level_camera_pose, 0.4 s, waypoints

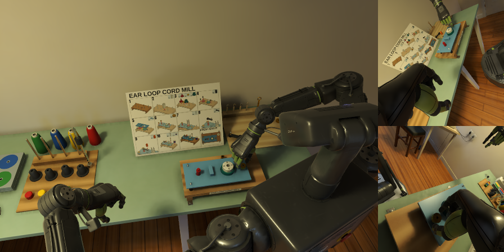R 191 901 673, 1 100 1, -77 1 -64, 18, tips 15 24 125, 15 70 125, 6 43 74, -10 40 66, -21 39 60. L -253 773 404, 1 100 0, -61 0 -79, 25, tips 15 -19 125, 15 -74 125, 7 -44 74, -10 -41 66, -21 -39 60. Base. Camera 1770, -2 71 70, 100 3 0
R548725418501600501423501436018t500500500i500500500m500500500r500500500l500500500 L437693351501600500439500421025t500500500i500500500m500500500r500500500l500500500 B500500500

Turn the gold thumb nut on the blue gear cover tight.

R548725418500600501497501400018 L436694351501600499439500421025r500500499l499500500
